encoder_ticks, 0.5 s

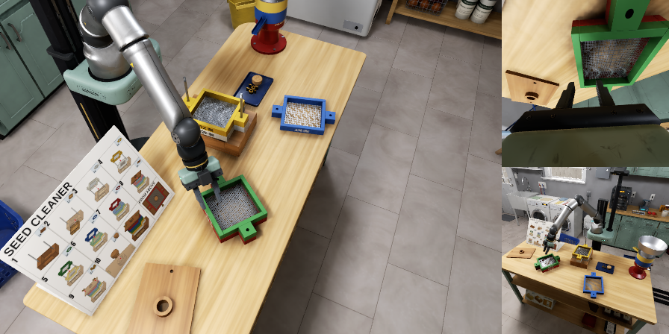R joints 33 45 6 88 -20 19 22, 637 -349 107, 40 -28 -87, 57 82 0, 40. Torso joints 528. Base. Camera 953 -800 1052, -22 53 -82, 91 41 1
2427,2560,2114,3053,1817,2261,2301,40,528,0,0,2048

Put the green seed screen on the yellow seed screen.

2426,2612,2099,3001,1820,2259,2307,40,528,0,0,2048
